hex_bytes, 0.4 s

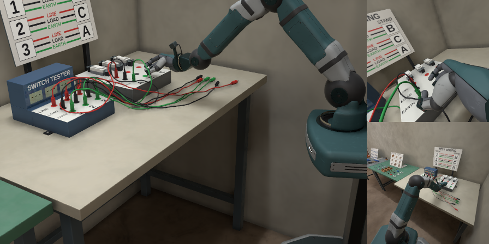R -150 569 1661, -91 41 -9, -10 -1 99, 19, tips 17 23 106, 17 71 107, 6 43 74. Base. Camera 667, 0 43 90, 100 1 0

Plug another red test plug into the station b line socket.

81682D7997F17997D4CBF800800800800800800800800800800800800
